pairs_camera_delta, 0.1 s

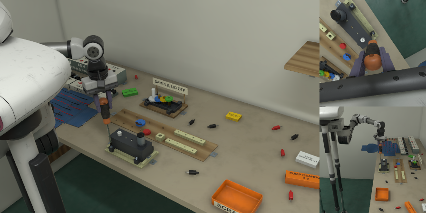R -195 1 1277, 7 84 54, -88 31 -36, 31. Camera 892, -6 -84 -55

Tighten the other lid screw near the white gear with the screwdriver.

position x=-1 y=+1 z=+0 rotation rx=-0.9 ry=-15.7 rz=-9.7 grip=-9
